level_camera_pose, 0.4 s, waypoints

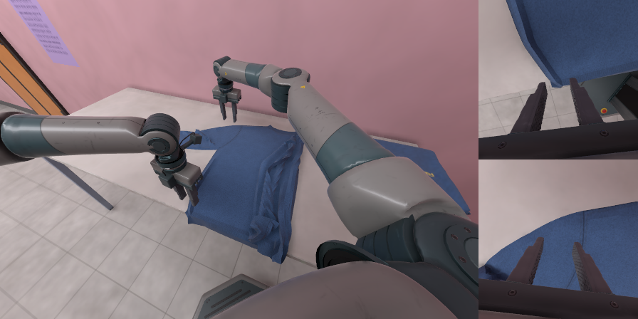R -51 466 759, 5 99 13, 92 0 -38, 50. L -165 466 272, 0 100 0, 90 0 -44, 40. Base. Head -24 46. Camera 1343, 0 72 69, 100 0 0
R487617440505599513592500462050 L459616318500600500590500456040 B500500500 E500500

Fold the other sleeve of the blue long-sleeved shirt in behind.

R486619441506599514593500462050 L456619319500600500593500462040
